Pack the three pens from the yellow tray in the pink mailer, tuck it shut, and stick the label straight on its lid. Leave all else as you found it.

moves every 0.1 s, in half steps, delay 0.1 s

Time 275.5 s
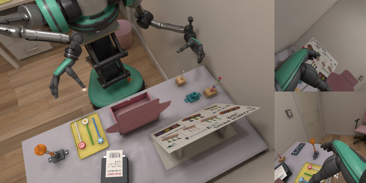C562 R420665344525569432411490457096t515488623i521606624m504606625r487607622l472604602e353608381 L559686405439495421422521559096t515512623i521394624m504394625r487393622l472396602e503712506

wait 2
Li501500500r500511501l500502501
Li502500500m501500500r500542494l502524507
Li502500500m502500500r502563467l506554496
Lr503550448l507561468
Ll505538455
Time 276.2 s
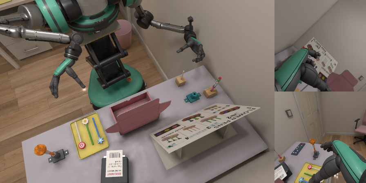C562 R420665344525569432411490457096t515488623i521606624m504606625r487607622l472604602e353608381 L559686405439495421422521559096t515512623i523395624m505394625r488450602l476438605e503712506

Ll501511465
Ll500500486
Lr500500498l500498495
Rm500498500 Lr500499496l500499497
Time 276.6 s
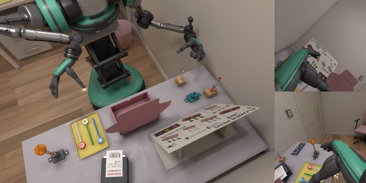C562 R420665344525569432411490457096t515488623i521606624m504606625r487607622l472604602e353608381 L559686405439495421422521559096t515512623i523394624m506394625r490461570l478462563e503712506

Ri498500500m500481499r500489501l500498501 Lr500499496
Ri496500500m500456485r500458494l502476507 Lr500500498
Ri495500500m502445462r502437467l506446496 Lr500500499
Rm502460457r503450448l507439468
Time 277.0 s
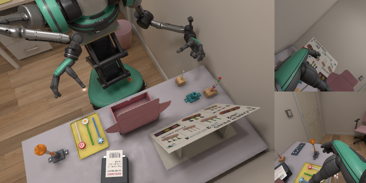C562 R420665344525569432411490457085t515488623i518605624m504571617r487576620l473588608e353608381 L559686405439495421422521559096t515512623i523394624m506394625r490460567l478461560e503712506

Ri498500500m502483470r502478457l505462455
Rl501489465
Rm500499494l500500486
Rm500500495r500500498l500502495
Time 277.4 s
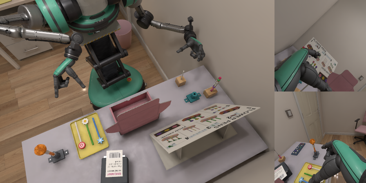C562 R420665344525569432411490457072t515488623i515605624m506543579r490539570l478538564e353608381 L559686405439495421422521559096t515512623i523394624m506394625r490460566l478461560e503712506

R500502500r500500498l500501497 L500502500
Rr500500498e505490498 Le496490499
R500502500r500500498l501500499e511478498 L500502500e493478495
Re514468496 Le489468494
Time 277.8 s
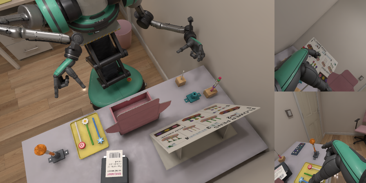C562 R420666343525569432411490457072t515488623i515606624m506544574r490539568l478539560e354606381 L559686405439495421422521559096t515512623i523394624m506394625r490460566l478461560e503710505

Re517466495 Le488466492
Rr500501499e517468495 L500500500e490466492
R500500500e514474496 Le493472495
R500498500e509482499 L500498500e497480497
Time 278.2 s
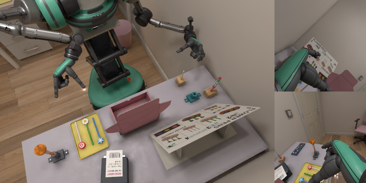C562 R420665344525569432411490457072t515488623i515606624m506544574r490540567l479539560e357599380 L559685405439495421422521559096t515512623i523394624m506394625r490460566l478461560e501704504

L500500500
R500498500
hold
hold
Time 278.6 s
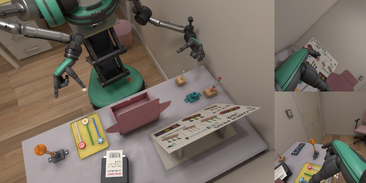C562 R420666344525569432411490457072t515488623i515606624m506544574r490540566l479539560e358598380 L559686405439495421422521559096t515512623i523394624m506394625r490460566l478461560e500703504

hold
R496508494508508488500t500502501i500498501 L496494494501500496500t500498501i500505501m500502500
R491520484517518476500t500507502i500493502 L492490487503500492500t500493501i500511501m500508500
R485534476528530463500t500512501i500488501 L485484476505500487500t500489501i501514501m500512500
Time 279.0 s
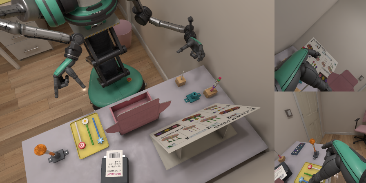C562 R419666343526570433410493458071t515488623i515605624m506544574r490540566l479539560e357599380 L559685405439496421422522559096t515512623i523396625m506394625r490460566l478461560e501703504

R481542470536536453500t500513501i500489501 L483480471505498485500t500487501i501512500m500512500
R482544466538540448500i499492499 L482480468506498483500t500488500i500511500m500512500
R482540468538540448500i499491499 L482478468507498481500t500488500i500511500m500512500
R485538469536540447500i500490499 L482478468509500482500t500488500i500511500m500512500
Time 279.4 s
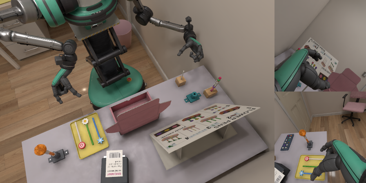C562 R417674338533575442406528483050t515502626i515591626m506544574r490540566l479539560e348607380 L556682399440505420424527559071t515497625i524413626m506409625r490460566l478461560e502702503

R489534471534538446500t500502498i500489500 L483478469508500484500t500488500i500512500m500512500
R493530472533538444500t500507499i500487500 L483480471506500483500t500489500i500512500m500512500
R494526475531538443500t500510499i500488500 L481480470506498483500t500490500i500506500m501512500
R498524476529538442500t500511500i500488500 L480480467506498483500t500491500i500505500m501505500
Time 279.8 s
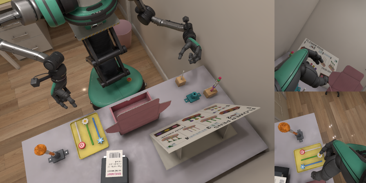C562 R415683332549572450428565524036t515508624i515575625m506543574r490540566l479539560e336619384 L552679392441518421428534561038t515481625i524430626m506427625r490460566l478461560e506701502

R502520477530536440500t500511500i500495500 L482480468506498483500t500497500m500504500
R504516478528536440500t500510500i500495500 L482480468507500481500t500497500
R505512479524534438500t500510500 L482480468506500483500t500496499i500503499m500504499r500500499l501500499
R508508477523532436500t500501500i500498500 L482480468506498483500t500498500i500500499m500501500r499500500l501500500
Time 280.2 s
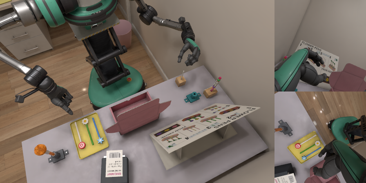C562 R416686327561561449464579550020t515520624i515567625m506543574r490540566l479539560e331625388 L548675386444527422432539562028t515476625i524433626m506432625r490460566l478461560e509700501

R510506478521532435500t501510498i502487497m500500499r500500498l500500499 L481480470508498484500i500499500r499500500
R513502481519532435500t500502500i500499500m500501500r500500499 L481478470508500484500r500500501
R518500485515532433500t500503500m500500501 L482480468506500483500
R524500492511532434500t500501500i500501500m500500501 L482480468506498483500
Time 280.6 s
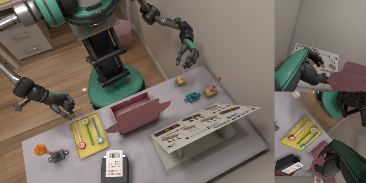C562 R419686323571539441514574565008t516528623i516558624m506544574r490540565l479539559e326633393 L545672379449538423437544564026t515474625i524432625m506433625r490460566l479461560e514697498

R529500497506530434500t501514496i502487495m500500497r500500498l500500498 L481480470506498483500
R527502507502528448500t500501500i499500500m500500499r500500501l500500501 L485484476505500485500r500500499
R525506513499526461500t500506499i500497499m500500499r500500499l500500499 L490488481504500489500
R526506518498522470500t499494502i498510503m500500502r500500501l500500501 L493490485503500491500
